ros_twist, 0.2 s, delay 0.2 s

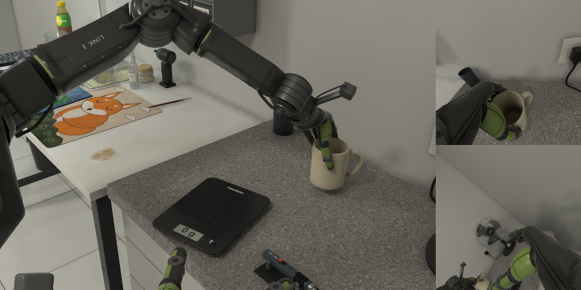R 454 -97 272, 32 95 -5, 95 -32 -3, 96, tips 15 -12 123, 21 106 124, 4 106 125, -13 107 122, -28 104 102. L 640 472 95, 36 -7 -93, -21 -98 0, 71, tips 15 -5 125, 21 -91 125, 4 -92 125, -13 -88 122, -27 -89 109. Camera 479 -453 623, -9 87 -49, 100 10 0

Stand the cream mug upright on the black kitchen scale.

right_twist: {linear: {x: 0.000, y: 0.000, z: 0.000}, angular: {x: 0.00, y: 0.00, z: 0.00}}
right_gripper: {position: 0.096}
right_thumb: {thumb_x: 0.000, thumb_y: 0.000, thumb_z: 0.000}
right_index: {index_x: 0.000, index_y: 0.000, index_z: 0.000}
right_middle: {middle_x: 0.000, middle_y: 0.000, middle_z: 0.000}
right_ring: {ring_x: 0.000, ring_y: 0.000, ring_z: 0.000}
right_little: {little_x: 0.000, little_y: 0.000, little_z: 0.000}
left_twist: {linear: {x: -0.014, y: -0.008, z: 0.021}, angular: {x: 0.00, y: 0.00, z: 0.00}}
left_gripper: {position: 0.057}
left_thumb: {thumb_x: 0.000, thumb_y: 0.000, thumb_z: 0.000}
left_index: {index_x: 0.000, index_y: 0.000, index_z: 0.000}
left_middle: {middle_x: 0.000, middle_y: 0.000, middle_z: 0.000}
left_ring: {ring_x: 0.000, ring_y: 0.000, ring_z: 0.000}
left_little: {little_x: 0.000, little_y: 0.000, little_z: 0.000}
